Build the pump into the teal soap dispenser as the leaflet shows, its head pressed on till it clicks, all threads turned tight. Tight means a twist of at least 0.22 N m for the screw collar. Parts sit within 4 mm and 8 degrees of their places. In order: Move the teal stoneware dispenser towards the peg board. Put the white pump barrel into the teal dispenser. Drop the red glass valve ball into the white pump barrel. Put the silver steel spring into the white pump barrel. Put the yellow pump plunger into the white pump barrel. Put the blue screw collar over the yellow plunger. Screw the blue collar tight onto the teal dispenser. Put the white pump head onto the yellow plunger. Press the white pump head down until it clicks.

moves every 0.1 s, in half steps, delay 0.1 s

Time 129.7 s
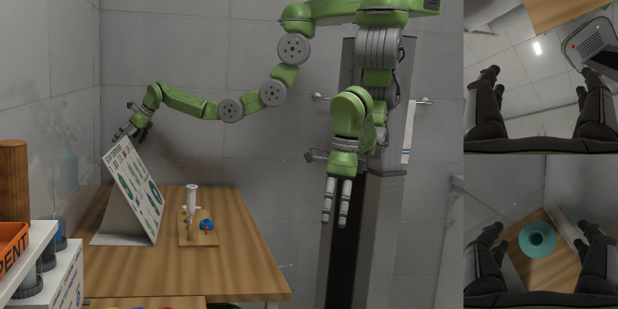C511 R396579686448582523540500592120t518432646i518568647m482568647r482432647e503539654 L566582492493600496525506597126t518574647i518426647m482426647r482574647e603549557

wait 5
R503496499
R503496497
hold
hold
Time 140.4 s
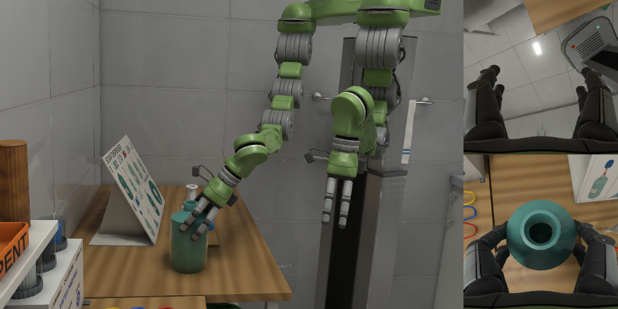C511 R479603517443582499499500600090t519447647i518553647m482552647r482448647e539544590 L566582492493600496525506597126t518574647i518426647m482426647r482574647e603549558

Rt500498500i500501500m500501500r500498500
R503502503t500498500i500501500m500501500r500498500
Rt500495500i500505500m500505500r500494500
Rt500489500i500512500m500511500r500489500
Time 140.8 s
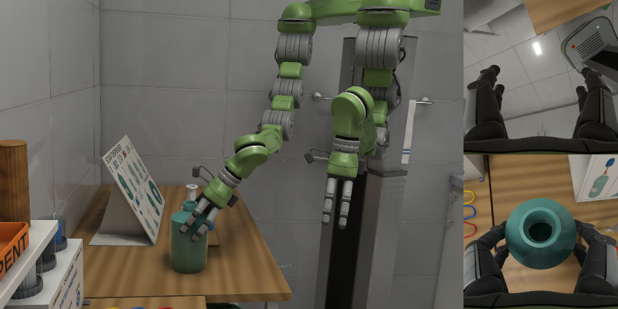C511 R479604517443582499499500600096t519444647i518555647m482554647r482445647e539544590 L566582491493600496525505597126t518574647i518426647m482426647r482574647e603549557

Ri500510500m500511500r500490500
Rt500495500
R501498503
hold
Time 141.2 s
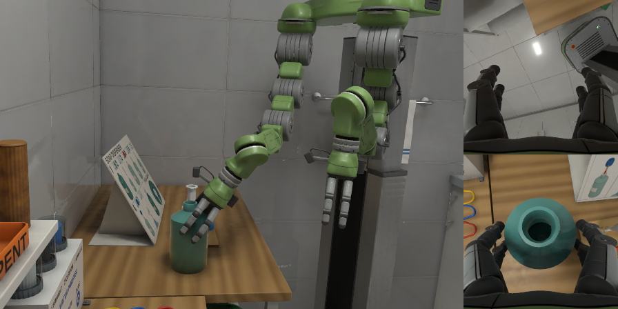C511 R479604517443582499499500600116t519434647i518566647m482566647r482435647e539544590 L566582492493600496525505597126t518574647i518426647m482426647r482574647e603549557

hold
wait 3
R501474503
R501448503
R501416503
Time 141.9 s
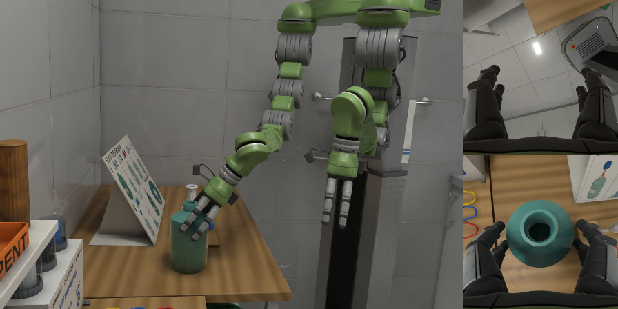C511 R479600517443582499499500600116t519434647i518566647m482566647r482434647e539544591 L566582491493600496525505597126t518574647i518426647m482426647r482574647e603549557

R499398508499496497500t500504500i500498500m500498500r500502500
R494394528492476492500t500509500i500492500m500492500r500508500
R490410559488452486500t500512500i500489500m500489500r500512500
R486446594493432491500i500489500m500489500r500511500
